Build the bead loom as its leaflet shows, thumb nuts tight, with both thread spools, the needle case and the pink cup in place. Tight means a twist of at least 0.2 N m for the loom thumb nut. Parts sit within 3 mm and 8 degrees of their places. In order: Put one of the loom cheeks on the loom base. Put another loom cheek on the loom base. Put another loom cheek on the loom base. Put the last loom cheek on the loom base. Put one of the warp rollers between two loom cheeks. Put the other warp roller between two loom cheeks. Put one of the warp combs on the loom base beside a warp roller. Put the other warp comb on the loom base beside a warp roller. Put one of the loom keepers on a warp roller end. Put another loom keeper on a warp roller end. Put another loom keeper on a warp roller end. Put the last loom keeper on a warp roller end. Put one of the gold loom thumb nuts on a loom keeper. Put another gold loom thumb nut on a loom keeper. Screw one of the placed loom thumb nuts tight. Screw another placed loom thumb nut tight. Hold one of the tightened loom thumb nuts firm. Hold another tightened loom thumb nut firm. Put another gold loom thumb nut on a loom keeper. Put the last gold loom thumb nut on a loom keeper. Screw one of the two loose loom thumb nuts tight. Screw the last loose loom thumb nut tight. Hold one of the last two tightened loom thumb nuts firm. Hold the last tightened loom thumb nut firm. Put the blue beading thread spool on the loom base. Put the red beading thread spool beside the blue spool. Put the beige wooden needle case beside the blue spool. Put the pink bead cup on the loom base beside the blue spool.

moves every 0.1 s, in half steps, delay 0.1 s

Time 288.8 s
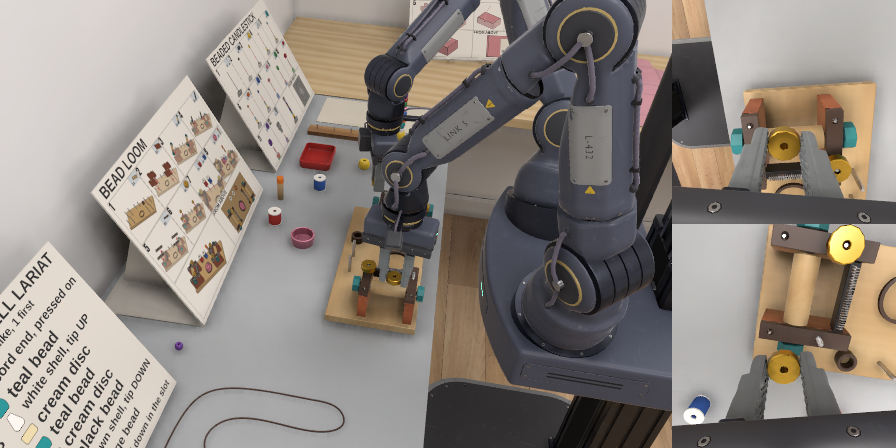C539 R529680504500600500513500401026e578575544 L532681437500600500403500524026e573560413

R508506479500486500500 L527488522500390500500
L527488522500392500500
R501498498 L528492520500394500500e555506561
L526498520500400500500e566518589
L518508516500426500500e554526590
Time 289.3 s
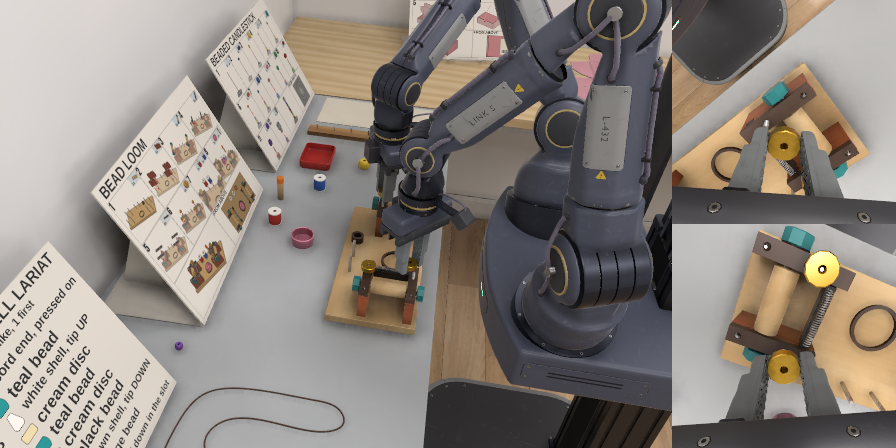C539 R531681498500600500527500404026e575576543 L538678442500600500420500441026e586559426

L512518510500454500500e528526570
L506516502500478500500e508516538
hold
L501498498502498501500
hold
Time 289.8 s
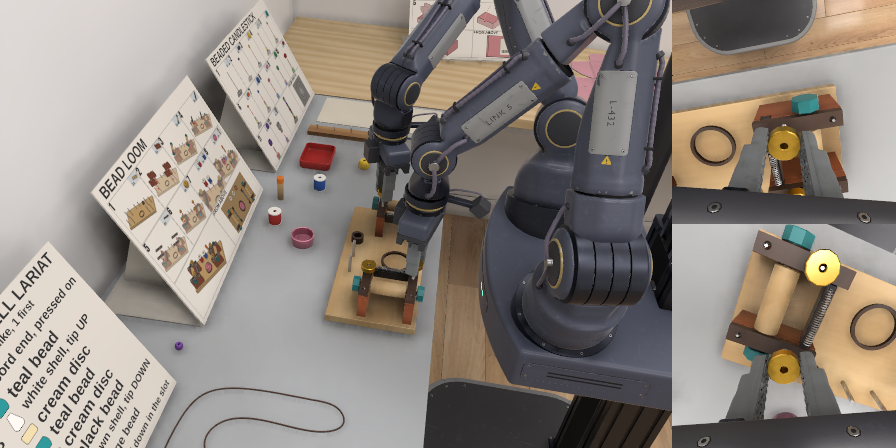C539 R530681498500600500526500404026e575576543 L541681445500600500457500410026e593564440

R502500499
R502502499 L502504499
R502506499 L502506499e502506515
R501508498 L502504499
R501508498 L502502499
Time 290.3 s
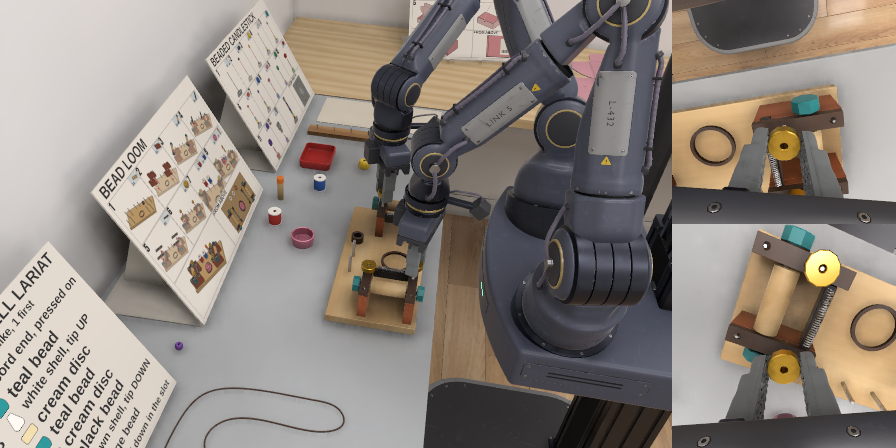C539 R531682498500600500526500404026e575576543 L541682445500600500457500410026e593564441

R501506496 L502504499
R503508497 L502508499e498508516
R502508499 L502510499e497508518
R502508499 L502510499e495506511
R502508499 L501510498e490504506
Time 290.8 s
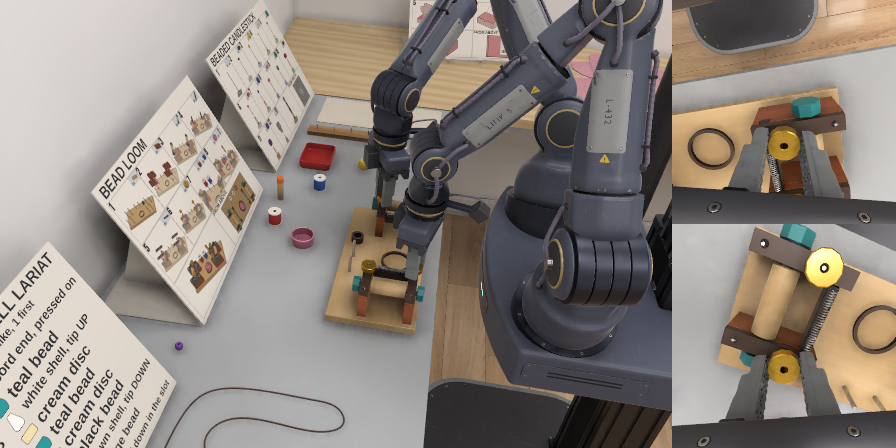C539 R531684498500600500526500404026e573577543 L541683445500600500457500410026e593566444

R502508499 L501510498e490504506
Le493502504
L502502499
R502498499 L502498499
hold
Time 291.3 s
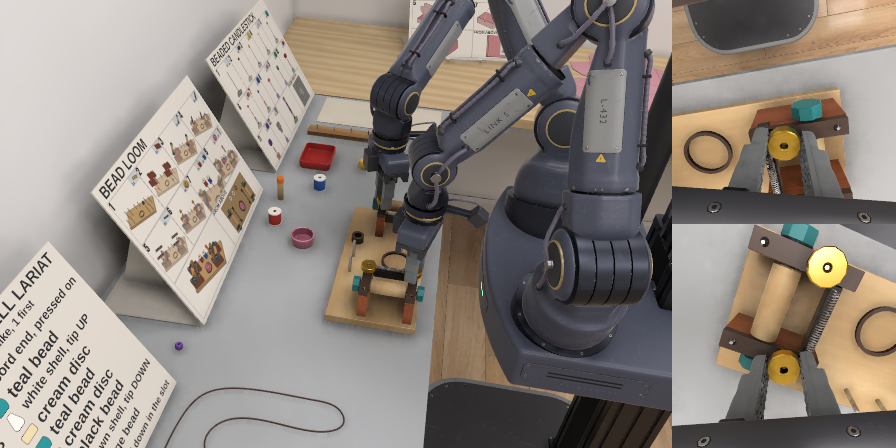C539 R531685498500600500526500404026e572578543 L541685445500600500457500410026e591566445

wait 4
R502500499500548500500 L502498499500548500500
R502500499500598500500 L502500499500598500500
R502500499500624500500 L502500499500624500500
R502500499500626500500 L502500499500626500500
R502500499500624500500 L502500499500624500500
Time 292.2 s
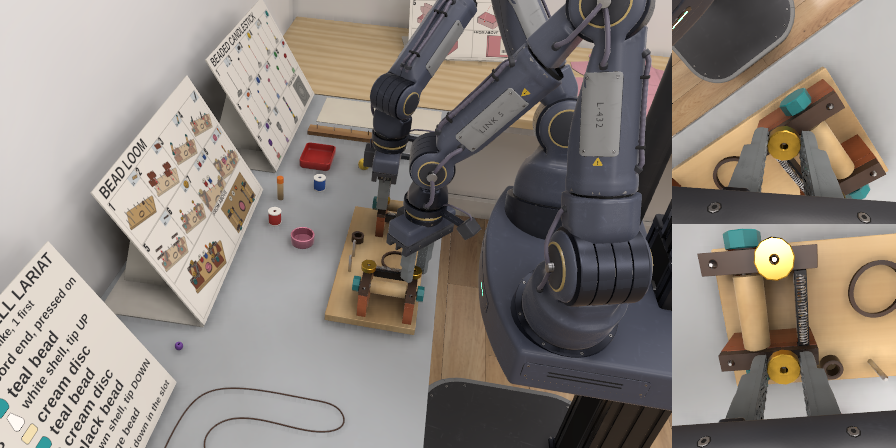C539 R531685498500600500471500404026e573575539 L541685445500600500416500446026e587563438

R503500497500624500500 L502500499500624500500
R503500497500626500500 L502500499500626500500
R503500497498622499500 L501500498500622500500
R503500497498624499500 L501500498501624498500
R503500497500624500500 L501500498501622498500
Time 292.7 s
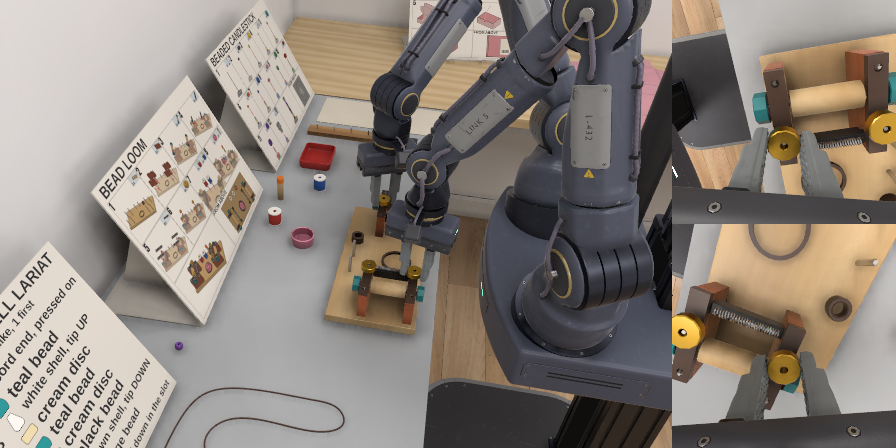C539 R531686498500600500401500483026e574571531 L541685445500600500414500552026e578561425

R501500496500626500500 L501500498500626500500
R501500496500626500500 L500500500500626500500
R501500496500624500500 L500500500500624500500
R501500496500626500500 L500500500500624500500
R501500496500626500500 L500500500500624500500
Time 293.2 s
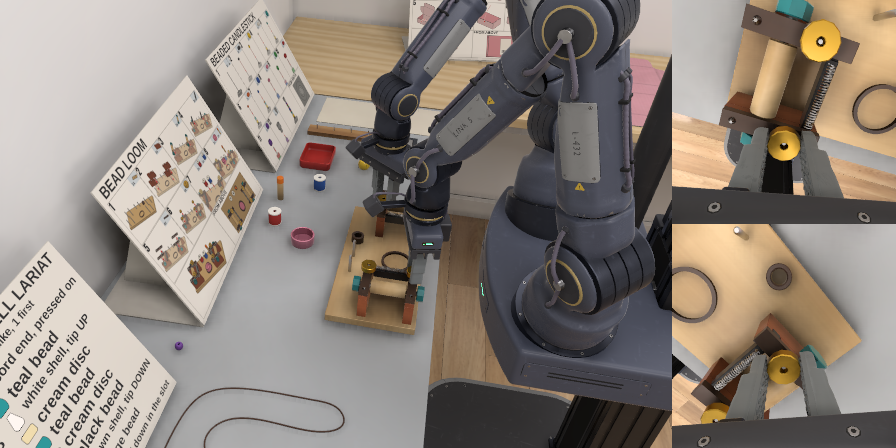C539 R531686498500600500432500573026e575568523 L541685445500600500497500600026e570561415

R501500498500626500500 L500500500500626500500
R501500498500626500500 L502500501500626500500
R501500498500622500500 L502500501500622500500
R501500498500626500500 L502500501500626500500
R501500498499624502500 L502500501500624500500
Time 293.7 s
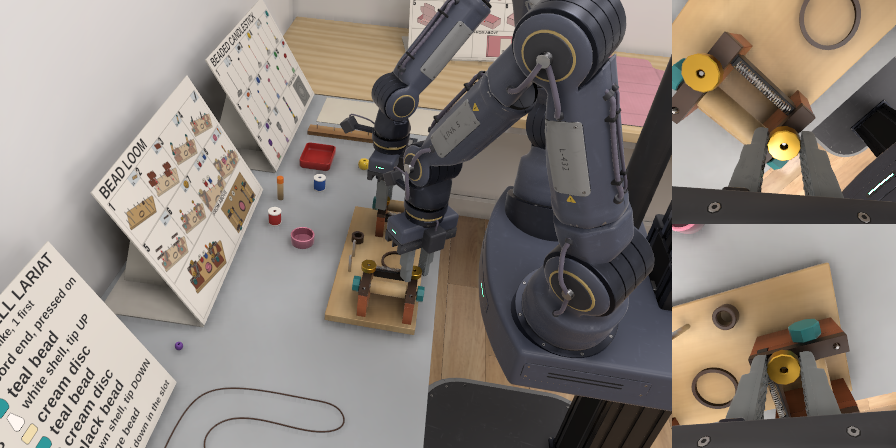C539 R531686498500600500546500589026e576565514 L541686445500600500593500537026e563563407

R501500498499626502500 L502500501500626500500
R501500498500624500500 L502498501500622500500
R501500498500622500500 L502500501500622500500
R501500498500624500500 L502500501500624500500
R502500499500624500500 L502500501500624500500
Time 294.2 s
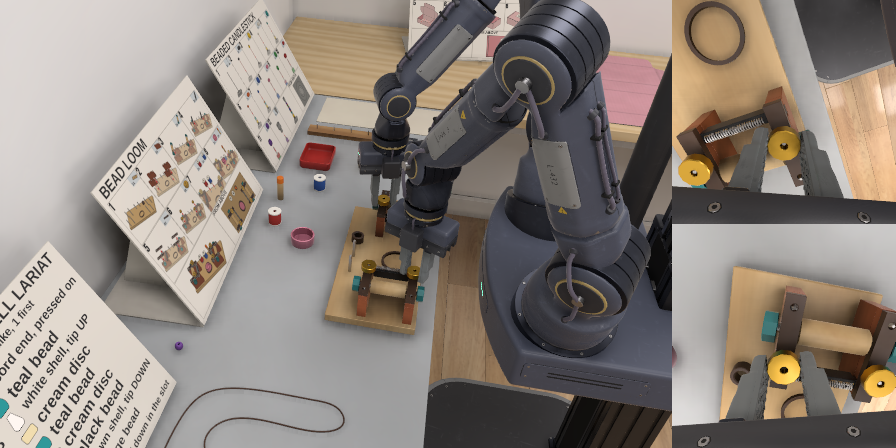C539 R531686498500600500600500498026e577564502 L541686445500600500574500433026e558565400

R502500499500624500500 L502500501500624500500
R502500499500624500500 L502500501500626500500
R502500499500624500500 L502500501500626500500e482514482
R502500499500624500500e500518427 L502500499500624500500
R502500499500616500500e499530402 L502500499500616500500
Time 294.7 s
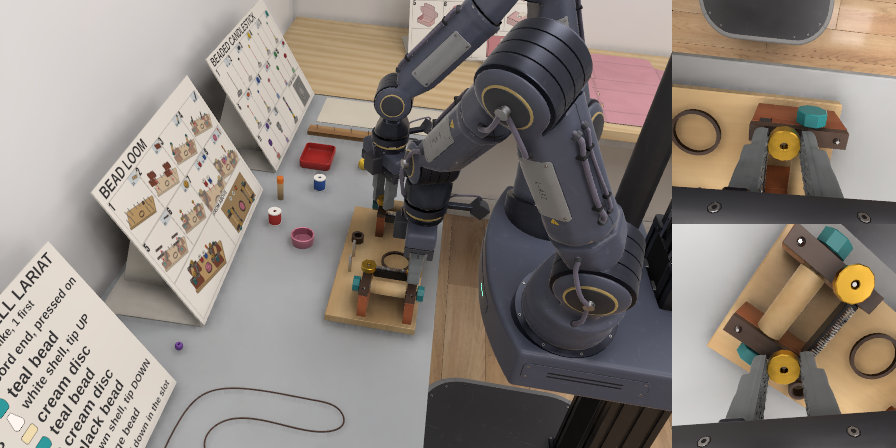C539 R531686498500600500542500409026e578566488 L541686445500600500473500404026e552569394

R502500499500574500500 L502498499500574500500
L502498499500530500500
hold
hold
R502500499500498500510 L502500501500500500510
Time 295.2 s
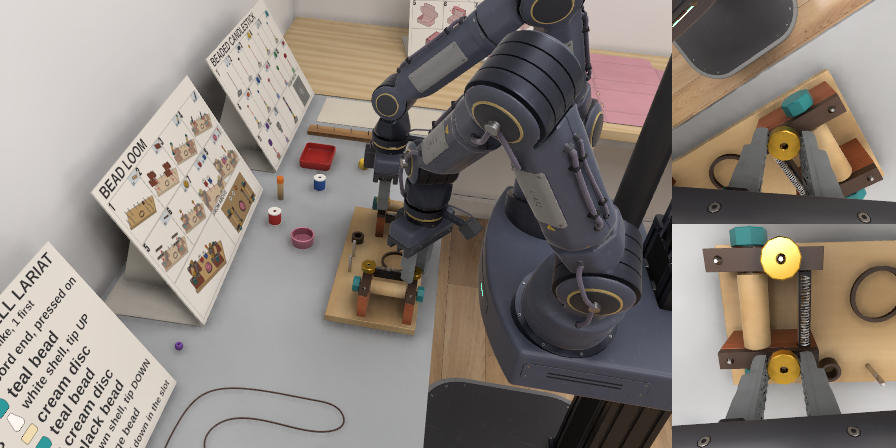C539 R531686498500600500488500401026e579569475 L541686445500600500426500433026e550571391

R502500499500500500508 L502500501500500500508
hold
hold
hold
hold
R501500502500492500500 L502498501500492500500
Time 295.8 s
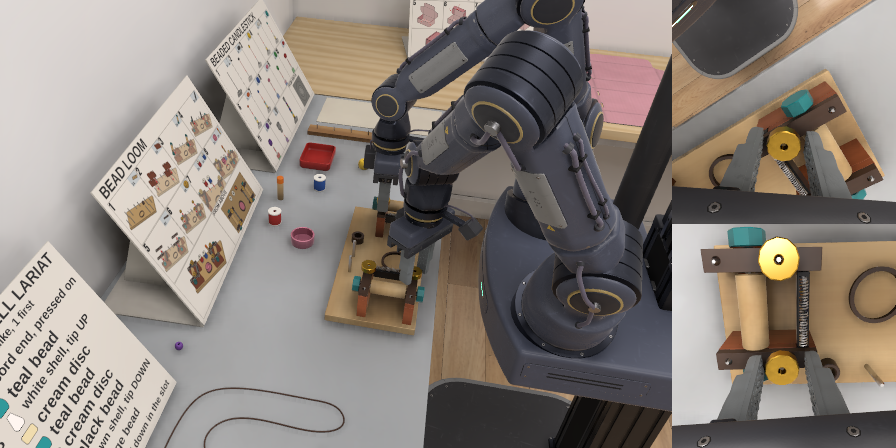C539 R531686498500600500488500401034e579569475 L541686445500600500426500433034e550571391

R501500502500450500500 L502498501500450500500
R502500501500404500500 L502500501500406500500
R502498501500380500500 L504500501500380500500
R502498501500374500500 L504498501500374500500
R502498501500378500500 L502498501500378500500
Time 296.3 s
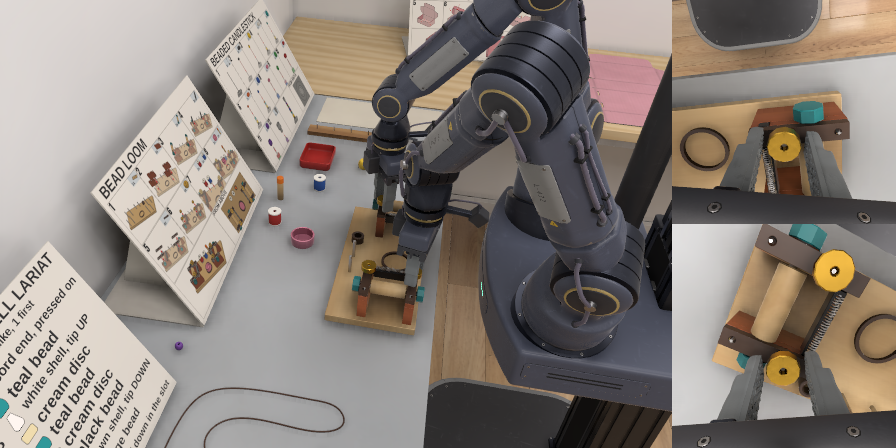C539 R531686498500600500543500410034e578567483 L541686445500600500473500404034e553569394

R502498501500378500500 L500498500500376500500
R502498501500374500500 L500500500500374500500
R502498499500376500500 L502498501500376500500
R502500499500378500500 L502498501500376500500
R502500501500376500500 L502498499500376500500
